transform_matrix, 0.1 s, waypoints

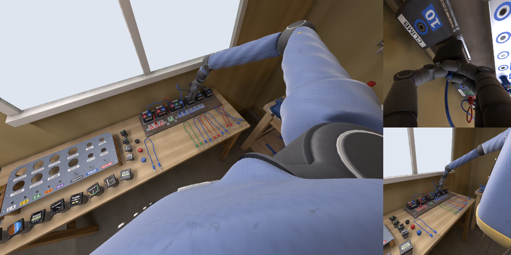R 893 -351 81, 29 27 -92, -88 46 -14, 0, tips 0 -10 157, 15 -1 155, -15 15 161. Base. Head -24 57. Camera 122 -36 861, 50 -22 -84, -40 -92 0
matrix: -0.381 -0.878 0.289 0.893 -0.848 0.456 0.269 -0.351 -0.368 -0.142 -0.919 0.081; gripper: 0.000; thumb: 0.000 -0.010 0.157; index: 0.015 -0.001 0.155; middle: -0.015 0.015 0.161
base: 0.000 0.000 0.000
head: -0.411 0.988

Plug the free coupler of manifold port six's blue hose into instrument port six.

matrix: -0.383 -0.878 0.287 0.893 -0.849 0.457 0.266 -0.351 -0.365 -0.142 -0.920 0.080
head: -0.409 0.987
